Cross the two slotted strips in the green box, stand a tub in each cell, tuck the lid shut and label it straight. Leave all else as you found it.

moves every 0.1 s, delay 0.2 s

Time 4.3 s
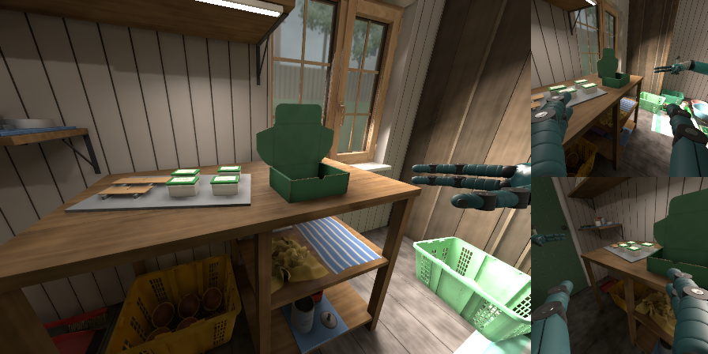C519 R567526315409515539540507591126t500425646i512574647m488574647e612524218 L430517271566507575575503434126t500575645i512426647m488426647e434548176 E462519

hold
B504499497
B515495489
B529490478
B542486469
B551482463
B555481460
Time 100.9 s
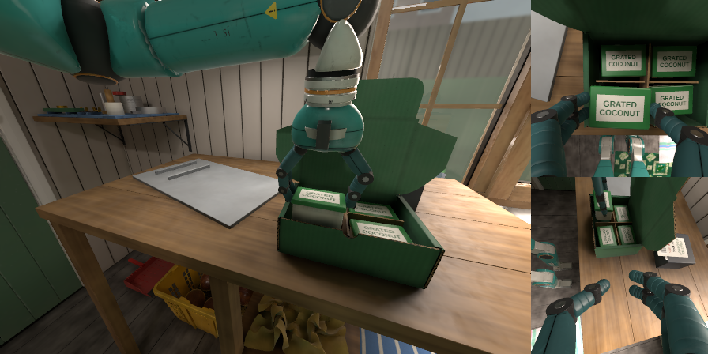C522 R588510292458582539542480588025t500478645i512521647m488521647e625500205 L522535317509598520594498465080t500550646i512453647m488453647e443482317 E522522

Lt500493500
hold
Lt500495500i500504500m500504500
Lt500498500i500501500m500501500
L500500500t500501500i500499500m500499500
Lt500502500i500498500m500498500
Lt500503500i500497500m500497500
Lt500504500i500496500m500496500
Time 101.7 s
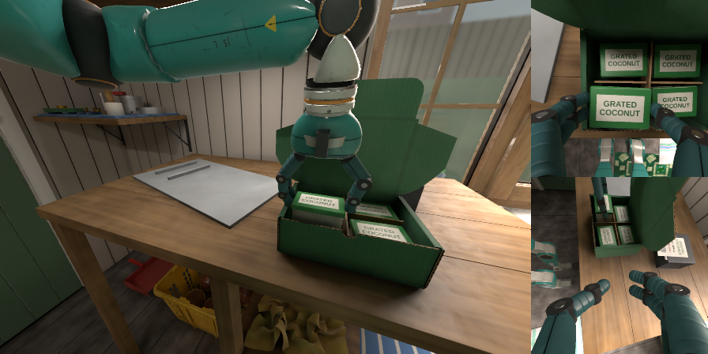C522 R588510293458582539542480588025t500478645i512521647m488521647e625500205 L522536317509598520594498465082t500551646i512452647m488452647e443483317 E522522

Lt500503500m500496500
Lt500501500
hold
Li500499500
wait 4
L500499500
L500495500
L499489500
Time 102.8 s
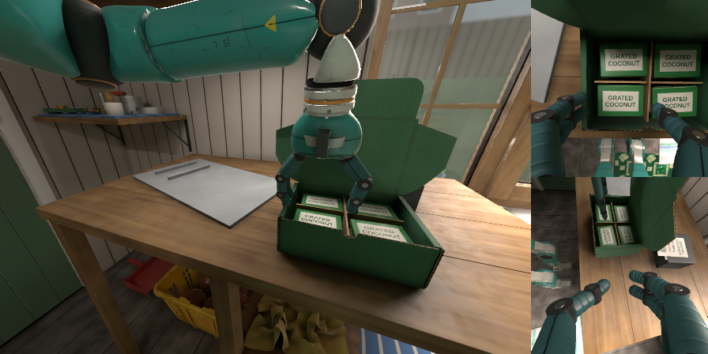C522 R588510293458582539542480588025t500478645i512521647m488521647e625500205 L522536317509598520594498465090t500554646i512448647m488447647e443483317 E522522

L497480500501503500500
L495474501502506499500t500496500i500503500m500504500
L491477501503513498500t500488500i500511500m500512500
L485483501505519497500
L481488502506525496500t500491500i500511500m500512500
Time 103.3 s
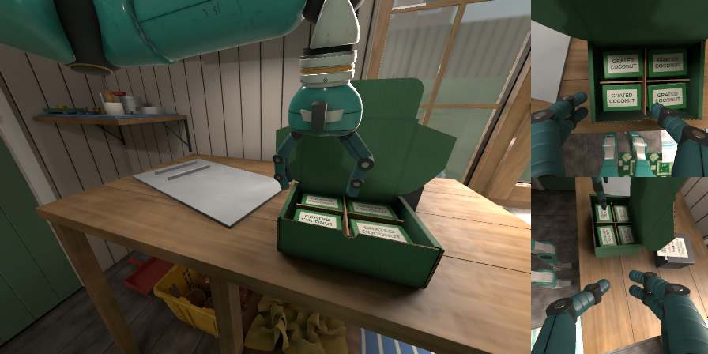C522 R588510293458582539542480588025t500478645i512521647m488521647e625500206 L521527317512597522591498459086t500552646i512449647m488449647e442478318 E522522

L478490503507528496500i500512500m500512500
L478490503508529496500t500496500i500512500m500512500
L478490503508529495500t500495500i500512500m500512500
L478490503507529495500t500489500i500512500m500512500
L477490503507529495500t500488500i500506500m500506500
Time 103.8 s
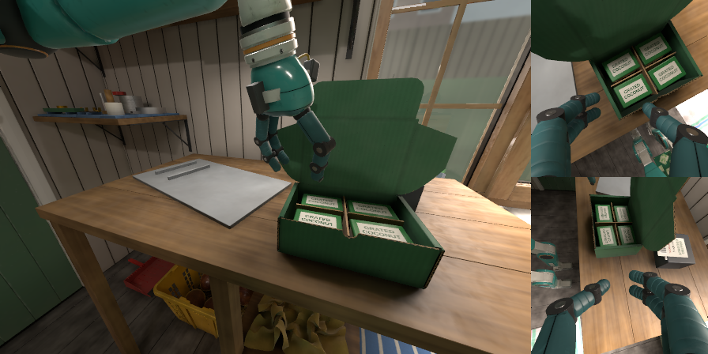C522 R588510293458582539542480588025t500478645i512521647m488521647e625500205 L511521318530592525561501421056t500540646i512467647m488468647e422474316 E522522

L477490503508530495500t500488500i500506500m500505500
L478490504508530495500t500498499i500504499m500503499
L478490504508530496500t500496498i500507498m500506498
L479490504507529496500t500498500i500501500m500501500
L483492503506524496500t500494500i500502500m500502500
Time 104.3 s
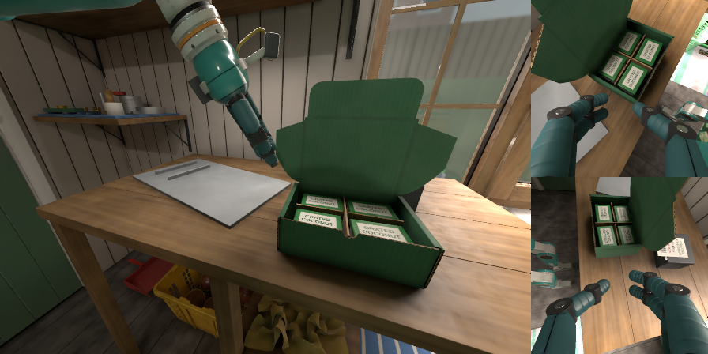C522 R588510293458582539542480588025t500478645i512521647m488521647e625500205 L499515320549585516512512401033t500528645i512477647m488478646e398468306 E522522

L488494502505517497500t500494500i500502500m500502500
L493497501502509498500t500498500i500499500m500499500
hold
hold
hold
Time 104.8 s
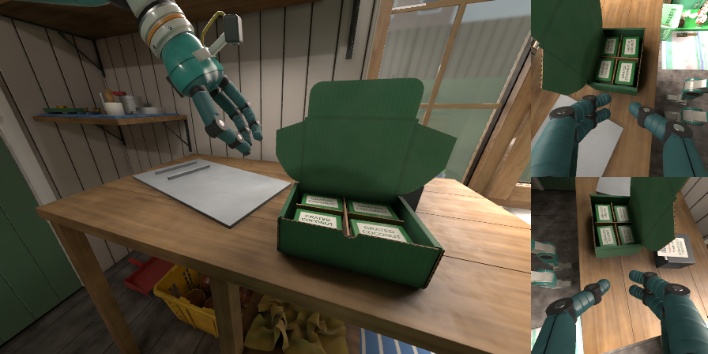C522 R588510293458582539542480588025t500478645i512521647m488521647e625500205 L492511321557582506482520404025t500522645i512480646m488480646e387463298 E522522

E498500
E482500
E452501
E420503
E398504
E395504
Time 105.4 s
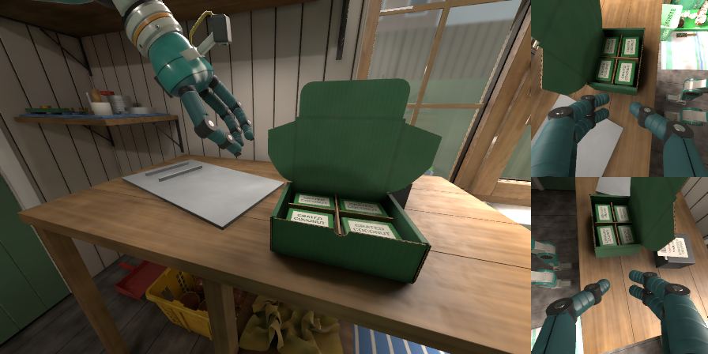C522 R583510298455582536536480591025t500478645i512521647m488521647e627500214 L486511320557582510488520403027t500523645i512478646m488478646e382463290 E518522

E413503
E446501
hold
hold
hold
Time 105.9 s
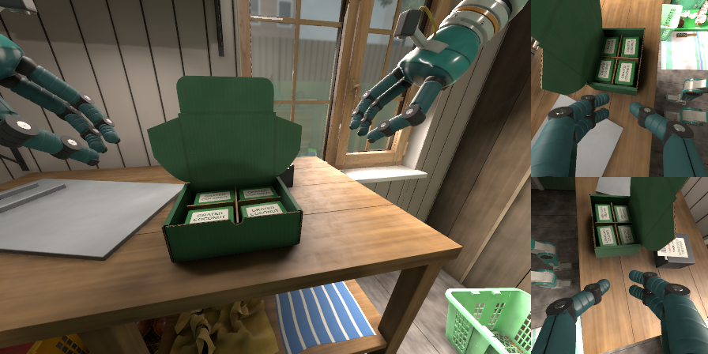C523 R543510328444582513492480598025t500478645i512521647m488521647e619499271 L446511304547582534532520408027t500523645i512478646m488478646e366463231 E492523

hold
hold
hold
R492492501501501499500t500498500i500502500m500502500 L492491517495502503500t500502500i500499500m500499500
R482483502501501498500 L484481533490504505500e512500536
R471473503501500497500m500502500 L481476541488505506500
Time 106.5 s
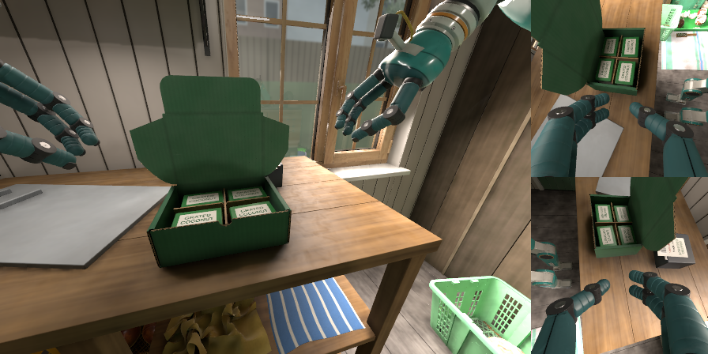C523 R537510330444582510487480597026t500478645i512521647m488521647e616499278 L441511301544582536537519409027t500523645i512478646m488478646e366463224 E489523

R464466503501500496500 L481478540489504506500
R460461503501501496500 L484480537490504506500
R460461503501501496500 L489484536491503505500
R460464504501501496500 L501493539494502504500
R460466505501501496500e463465525 L511501539497501502500
